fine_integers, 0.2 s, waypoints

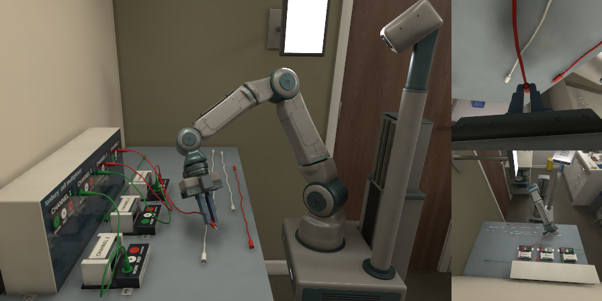R 415 186 76, -33 45 -83, -81 -59 0, 11. Base. Camera 344 945 530, 4 -95 -32, -100 -5 2
41510,18562,7616,-24704,12559,7598,1052,0,0,0

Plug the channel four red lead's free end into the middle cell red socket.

43558,17243,8399,-26186,12306,5859,0,16,0,0
